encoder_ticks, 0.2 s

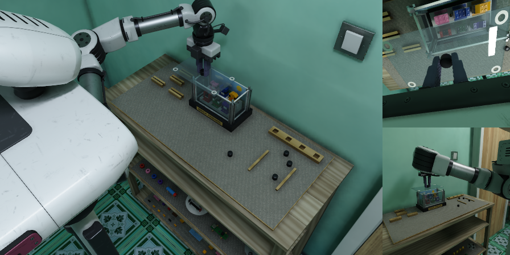R joints -64 107 83 96 -109 -96 -34, 734 123 200, -2 0 -100, 1 -100 0, 21. Torso joints 606. Base. Camera 65 -507 946, 45 48 -75, 70 -72 -4
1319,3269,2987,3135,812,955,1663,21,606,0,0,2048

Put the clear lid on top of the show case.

1400,3267,3009,3084,822,963,1638,0,607,0,0,2048
